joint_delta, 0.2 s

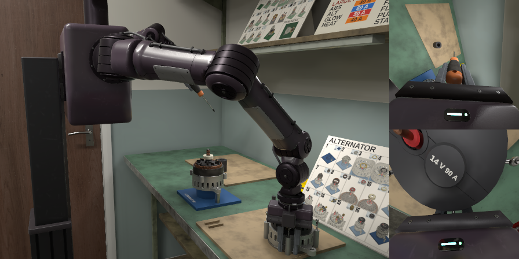R joints 83 57 -123 78 -51 4 69, 467 -412 32, -1 0 -100, 70 -71 0, 28. L joints 144 76 -120 125 -74 -7 26, 513 311 437, 65 -1 -76, 71 -35 61, 31. Torso joints 888. Base. Camera -93 -1051 494, 40 90 -17, 91 -41 0

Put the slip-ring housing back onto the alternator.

R487494501490511499499500 L500501500501500500500492 B500500500
